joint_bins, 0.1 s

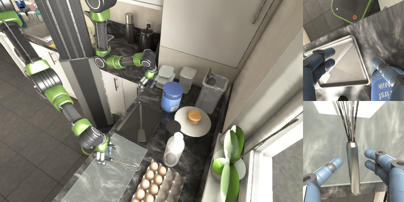R joints -28 37 40 26 -85 54, 606 84 30, 28 -3 -96, 80 -54 25, 41, tips 0 -29 145, 12 29 146, -12 29 146. L joints 46 -16 131 -23 -104 -127, 250 413 152, 4 -28 -96, -31 91 -28, 70, tips 0 44 146, 12 -42 147, -12 -43 147. Torso joints 816. Camera 985 186 873, -63 23 -75, 30 95 4

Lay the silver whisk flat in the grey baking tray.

128 128 127 128 128 128 64 128 129 128 128 127 128 128 127 128 128 128 128 128 128 128 141 128 128 128 128 128 128 128 128 128 128
